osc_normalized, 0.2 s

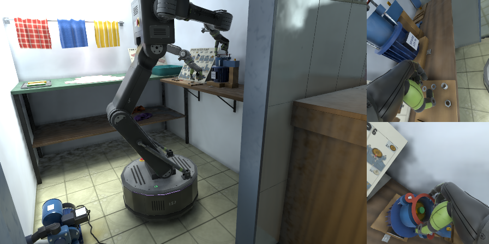R 535 107 980, 2 -8 -100, 99 14 1, 57, tips 15 -3 124, 15 93 126, 6 44 68, -10 41 60, -21 41 55. L 390 225 790, 0 1 -100, -62 78 1, 13, tips 17 -27 107, 17 -67 108, 6 -43 75, -10 -40 67, -22 -39 60. Base. Camera -329 -1296 1027, 35 88 -32, 93 -38 -3

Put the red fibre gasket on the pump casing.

[0.003, 0.000, -0.013, 0.000, 0.000, 0.000, 0.13, 0.000, 0.000, 0.000, 0.000, 0.000, 0.000, 0.000, 0.000, 0.000, 0.000, 0.000, 0.000, 0.000, 0.000, 0.000, 0.000, 0.000, 0.000, 0.000, 0.000, 0.000, 0.72, 0.000, 0.000, 0.000, 0.000, 0.000, 0.000, 0.000, 0.000, 0.000, 0.000, 0.000, 0.000, 0.000, 0.000, 0.000, 0.000, 0.000, 0.000]
